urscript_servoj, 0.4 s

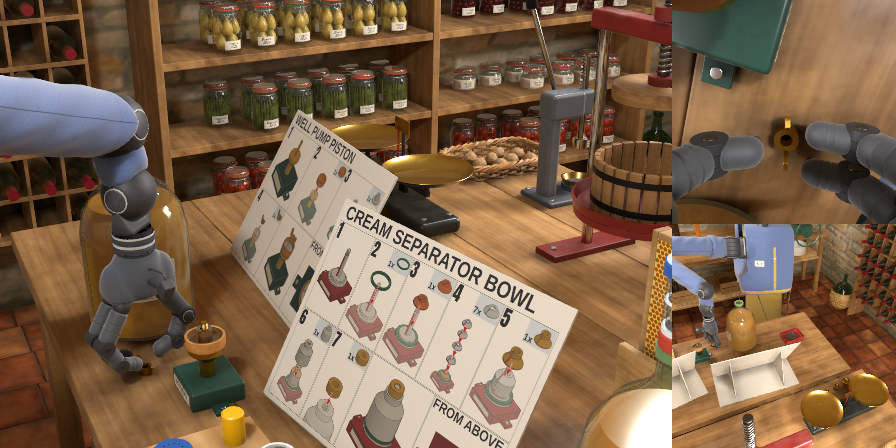R joints 123 56 -132 122 -70 8 -59, 626 -377 23, -1 0 -100, -87 -50 1, 28, tips 0 -26 158, 15 25 160, -15 24 160. Torso joints 518. Base. Camera 699 -1612 729, 16 91 -38, 98 -18 -2
servoj([2.1447, 0.9763, -2.2961, 2.1252, -1.2191, 0.1424, -1.0308])
rq_move(208)
set_thumb([0.000, -0.026, 0.158])
set_index([0.015, 0.025, 0.160])
set_middle([-0.015, 0.024, 0.160])
set_torso([0.518])
set_base([0.000, 0.000, 0.0000])

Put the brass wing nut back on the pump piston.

servoj([2.0940, 0.9849, -2.2706, 2.1208, -1.2184, 0.1086, -1.0246])
set_middle([-0.015, 0.025, 0.161])
set_torso([0.517])
set_base([0.000, 0.000, -0.0001])
